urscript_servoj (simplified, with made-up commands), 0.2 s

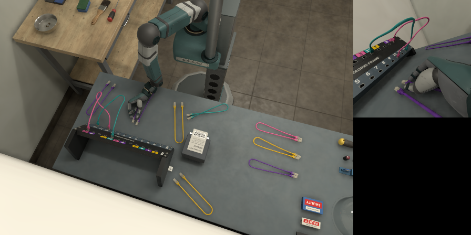R joints -65 65 118 -77 77, 265 530 849, -23 91 -35, 97 24 0, 2, tips 16 35 125, 16 60 126, 6 43 74. Torso joints 670. Base. Camera -175 935 2090, 16 -35 -93, -95 -30 -5
servoj([-1.1384, 1.1308, 2.0653, -1.3449, 1.3495])
rq_move(251)
set_thumb([0.016, 0.035, 0.125])
set_index([0.016, 0.060, 0.126])
set_middle([0.006, 0.043, 0.074])
set_torso([0.670])
set_base([0.000, 0.000, 0.0000])

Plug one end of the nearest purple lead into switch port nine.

servoj([-1.1393, 1.1341, 2.0620, -1.3399, 1.3511])
rq_move(255)
set_thumb([0.016, 0.053, 0.119])
set_index([0.018, 0.042, 0.119])
set_middle([0.006, 0.043, 0.072])
set_base([0.000, 0.000, -0.0001])
